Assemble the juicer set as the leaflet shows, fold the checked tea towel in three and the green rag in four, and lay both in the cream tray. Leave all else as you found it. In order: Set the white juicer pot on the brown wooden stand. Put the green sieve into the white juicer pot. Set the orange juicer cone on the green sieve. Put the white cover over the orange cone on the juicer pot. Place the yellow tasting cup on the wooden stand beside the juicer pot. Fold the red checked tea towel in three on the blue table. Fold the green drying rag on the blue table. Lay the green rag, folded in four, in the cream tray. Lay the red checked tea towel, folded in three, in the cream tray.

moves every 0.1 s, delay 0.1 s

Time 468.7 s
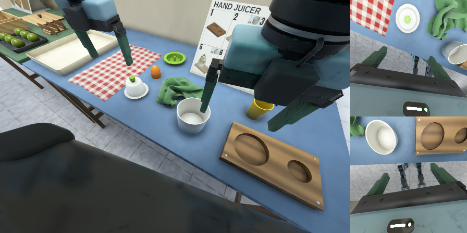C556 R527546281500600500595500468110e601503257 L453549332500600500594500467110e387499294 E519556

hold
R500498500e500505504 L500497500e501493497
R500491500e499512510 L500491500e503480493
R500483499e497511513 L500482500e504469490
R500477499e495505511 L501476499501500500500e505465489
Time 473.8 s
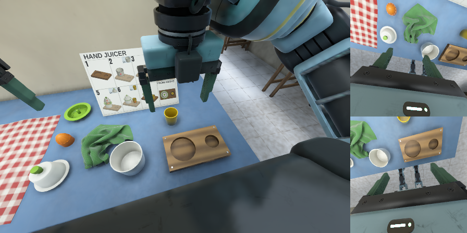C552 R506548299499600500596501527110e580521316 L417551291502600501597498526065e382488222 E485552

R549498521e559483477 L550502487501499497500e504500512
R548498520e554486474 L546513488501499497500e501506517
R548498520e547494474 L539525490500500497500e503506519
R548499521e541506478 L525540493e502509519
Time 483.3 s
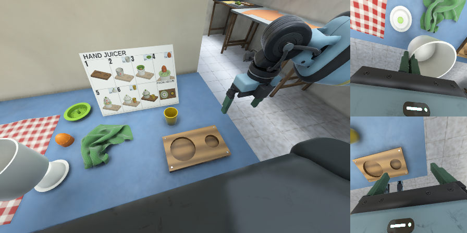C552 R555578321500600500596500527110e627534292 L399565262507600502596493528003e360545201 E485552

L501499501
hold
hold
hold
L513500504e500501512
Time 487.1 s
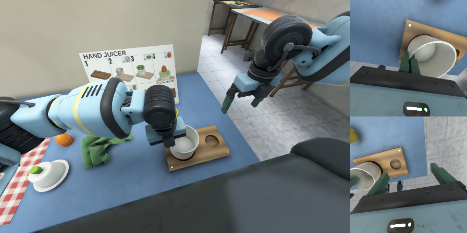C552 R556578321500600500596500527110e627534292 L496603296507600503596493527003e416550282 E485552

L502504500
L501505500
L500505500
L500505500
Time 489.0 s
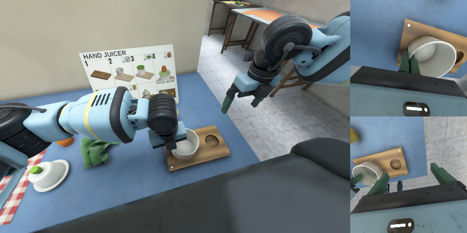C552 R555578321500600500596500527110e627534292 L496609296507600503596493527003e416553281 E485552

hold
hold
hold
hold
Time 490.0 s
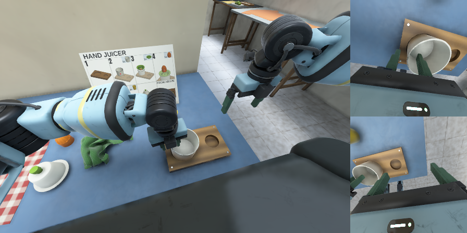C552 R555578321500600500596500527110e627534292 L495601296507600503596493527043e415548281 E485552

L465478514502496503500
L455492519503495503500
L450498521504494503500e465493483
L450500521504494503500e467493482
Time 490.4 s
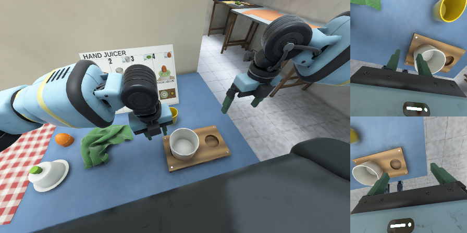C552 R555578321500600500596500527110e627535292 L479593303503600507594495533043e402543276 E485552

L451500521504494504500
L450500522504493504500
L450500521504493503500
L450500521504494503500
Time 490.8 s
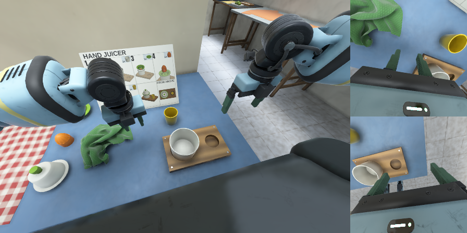C552 R556578321500600500596500527110e627534291 L457593313497599513590497543043e390542267 E485552

L450500521504494504500e481496483
L451500521504494504500e482495483
L451499521504494504500
L451500520503494503500
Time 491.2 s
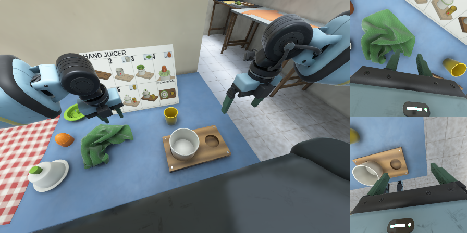C552 R556578321500600500596500527110e627534291 L435593322490598518586499550043e382541260 E485552

L451500520504494503500
L450500520504494504500
L450500521504494504500e493498491
L451500521504494503500e494497492
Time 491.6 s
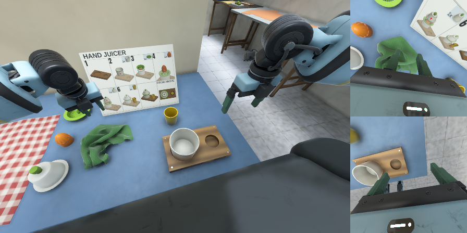C552 R556578321500600500596500527110e627534291 L413593331483596522581501558043e378541255 E485552

L451499520504494503500
L451500520504494504500
L451499521504494504500
L451500521504494503500
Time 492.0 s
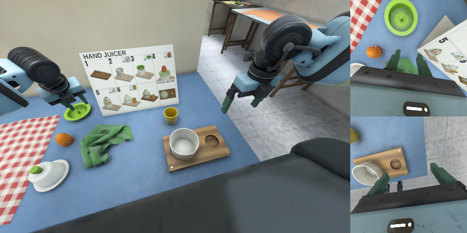C552 R555578321500600500596500527110e627534292 L391593340476594526576501565043e377542254 E485552

L452501520505494503500
L456504518504494503500e505501506
L473511511e504502504
L491516505501499501500
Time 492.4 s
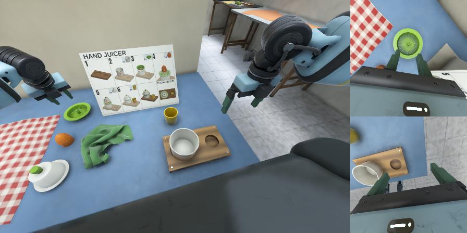C552 R555578321500600500596500527110e627535292 L371594348470591528570500572043e378543256 E485552

L500514501501500501500
L501505501
hold
hold
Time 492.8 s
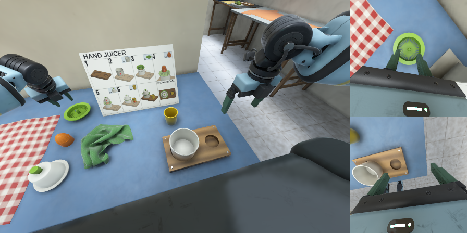C552 R555578321500600500596500527110e627534292 L370599349470591529570500572043e378545256 E485552

hold
L501511501
L501522502
L500531504
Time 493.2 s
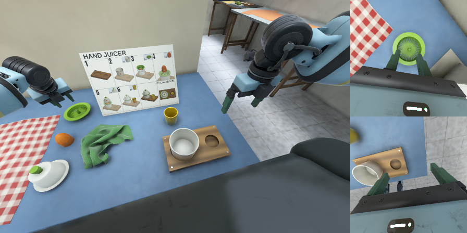C552 R555578321500600500596500527110e627534292 L370603349470591529570500572043e379547256 E485552

L498534505
L496533506
L493529507
L494524507
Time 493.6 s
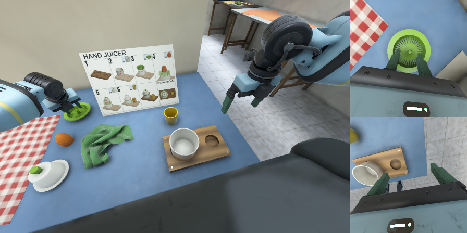C552 R556578321500600500596500527110e627534292 L369617352470591529570500572043e383554260 E485552

L495519505
L497510502
hold
hold
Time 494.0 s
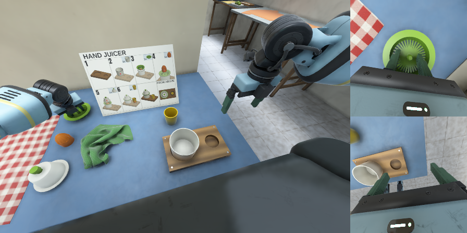C552 R555578321500600500596500527110e627534292 L367622353470591529570500572043e385557261 E485552

L500500500
L500500500500500500460
L500500500500500500460
L500500500500500500460
hold
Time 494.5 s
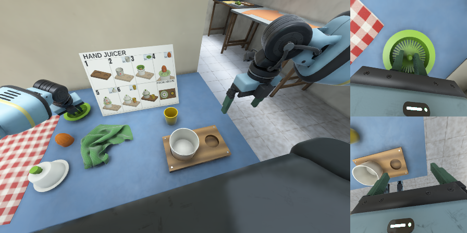C552 R555578321500600500596500527110e627534292 L367622353470591529570500572013e385557261 E485552

hold
hold
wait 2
L500486500e497489499
L500470500
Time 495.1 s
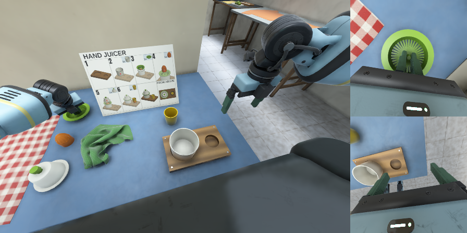C552 R556578321500600500596500527110e627534291 L367621353470591529570500572012e385555261 E485552

L500455500
L502451498
L508448493
L517454486e487477487
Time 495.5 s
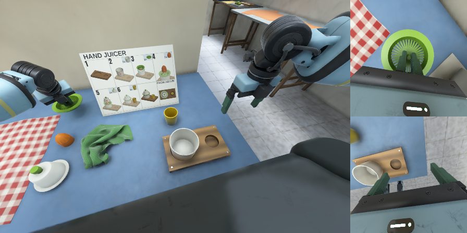C552 R555579321500600500596500527110e627535292 L369600352470591530570500572012e381546258 E485552

L527469476e484482482
L536485469e484491479
L542495468e488496484
L545499471
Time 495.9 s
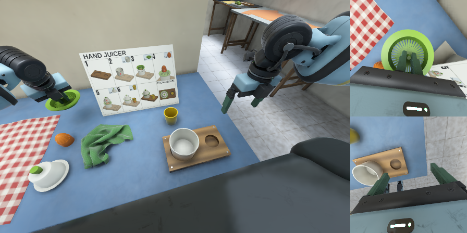C552 R555578321500600500596500527110e627535292 L384591340470590530570500572012e374541251 E485552

L548501474
L551500478500500500500
L553501481
L553502484e512498516
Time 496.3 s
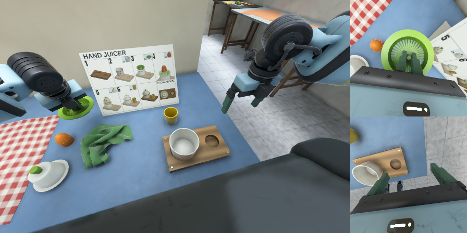C552 R556578321500600500596500527110e627534292 L405590330469590530570500572012e375541252 E485552

L554502485e516497520
L553500485e519499522
L553500485e521500523
L553500485e525500525
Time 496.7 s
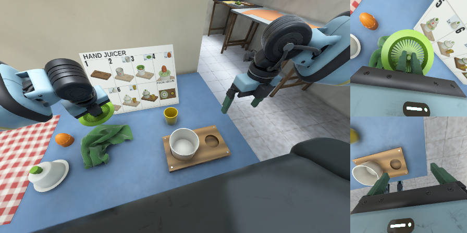C552 R555578321500600500596500527110e627534292 L429591323470590530570500572012e383540261 E485552

L553500485e529501526
L553500485e530499525
L553500485e535489525
L553500485e538485524
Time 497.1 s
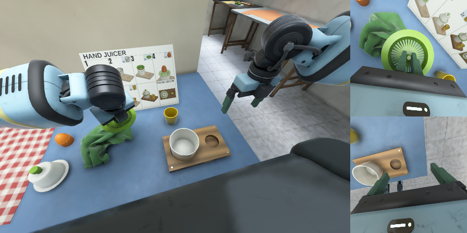C552 R556578321500600500596500527110e627534292 L452591316469591530570500572012e397538272 E485552

L553499485e542482522
L553501485e545485520
L553500485e548483517
L553500484e549486514
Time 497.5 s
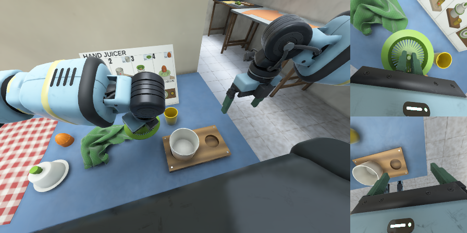C552 R556578321500600500596500527110e627534292 L475591310469590529570500572012e417531281 E485552

L552499485e548494511
L552500485e548498508
L552501484e552491504
L549502485e548492501
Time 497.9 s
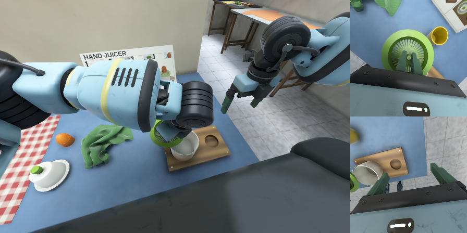C552 R555579321500600500596500527110e627535292 L498592303469591529570500572012e439528285 E485552

L532509490e533502500
L514514496e514512501
L503512500e502514502
Le500507501
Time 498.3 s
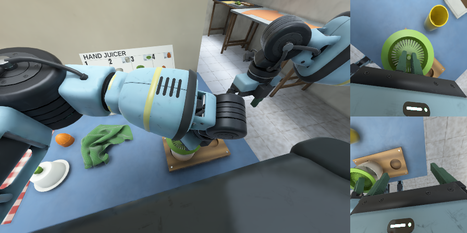C552 R555578321500600500596500527110e627535292 L507596300469591529570500572012e448531286 E485552

L500501500
hold
hold
hold
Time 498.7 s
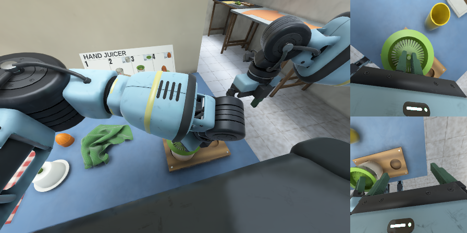C552 R555579321500600500596500527110e627535292 L507596301470591530570500572012e448532286 E485552

hold
L501502501
L501504501
L501505501
L500505501
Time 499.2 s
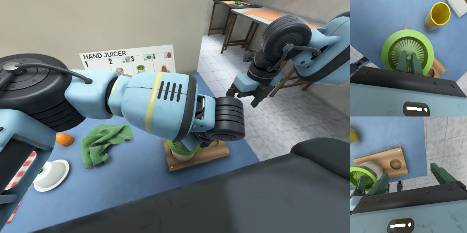C552 R555579321500600500596500527110e627535292 L507598301470591529570500572012e448533286 E485552

L500505500
L500505500
L500505500
L500505500
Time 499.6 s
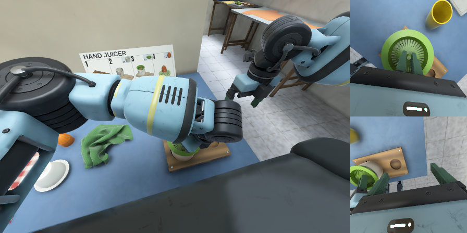C552 R555579321500600500596500527110e627535292 L507600301469591529570500572012e449534286 E485552

L500505500
L500505500
L501506500
L501506500
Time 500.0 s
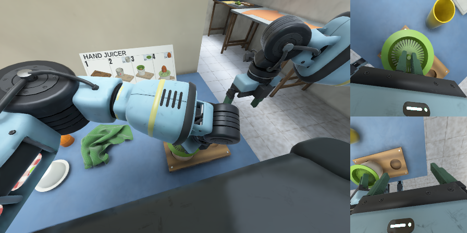C552 R555579321500600500596500527110e627535292 L507602301470591529570500572012e449535286 E485552

L500505500
L500505500
L500500500
hold
